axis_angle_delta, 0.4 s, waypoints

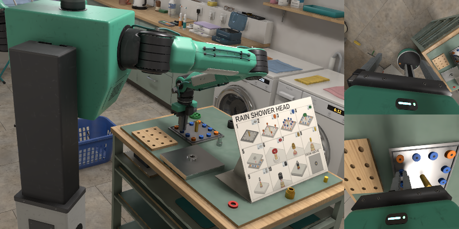R 538 -255 44, 0 0 -100, 82 -57 0, 8. L 608 295 406, 0 0 -100, 0 -100 0, 110. Base. Camera -1070 -595 837, 89 22 -41, 27 -96 7

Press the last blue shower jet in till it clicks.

right position: 3.6 -0.3 3.0; rotation: 0.01 -0.18 0.98 0.5; gripper: 0.9
left position: 0.2 -0.1 0.0; rotation: -0.38 0.92 0.00 0.1
base: 0.0 0.0 0.0
